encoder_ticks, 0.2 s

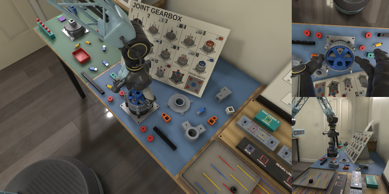R joints 16 39 -10 109 12 33 -112, 633 -257 98, 0 0 -100, 21 98 0, 89, tips 0 -60 176, 30 105 171, 0 52 178, -30 108 170. Torso joints 536. Camera 331 -525 746, 41 31 -86, 58 -82 -2
2230,2488,1930,3289,2183,2427,771,89,0,-60,176,30,105,171,0,52,178,-30,108,170,536

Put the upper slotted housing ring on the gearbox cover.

2229,2485,1928,3289,2181,2430,772,74,0,-43,175,30,100,174,0,25,174,-30,102,173,536
